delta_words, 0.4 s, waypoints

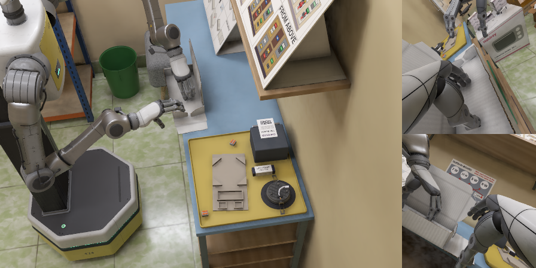R -192 1303 1185, 63 69 34, 68 -71 19, 100, tips 8 -14 131, 24 103 136, 6 102 135, -12 105 131. L -156 1353 1367, 11 99 1, -33 2 94, 80, tips 11 -3 134, 25 -99 136, 6 -99 135, -11 -99 131. Base. Camera 2170, -5 77 64, 100 6 0

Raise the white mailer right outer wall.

R right 28 down 41 away 15 tipnear 4 cw 2 tipright 6 open 1t500496498i500496500m500497500r500495500 L left 1 down 7 away 1 tipnear 1 close 15t501497500i500501500m500501500r500500500 B500500500
